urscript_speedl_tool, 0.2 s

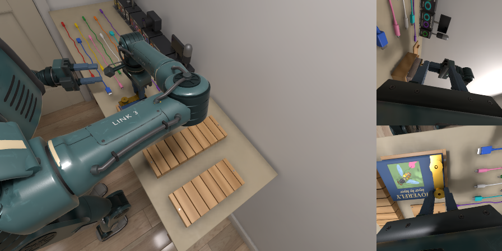R -111 570 480, 0 100 0, -66 0 75, 24. L -266 530 521, 97 -2 25, -3 -100 4, 50. Base. Camera 665, 12 85 52, 99 -14 0

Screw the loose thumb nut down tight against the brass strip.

speedl(in_tool([0.000, 0.000, 0.000, 0.00, -0.01, 2.05]), a=5) # right
rq_move(206) # right
speedl(in_tool([0.000, 0.000, 0.000, 0.00, 0.00, 0.00]), a=5) # left
rq_move(140) # left
set_base([0.000, 0.000, 0.00])
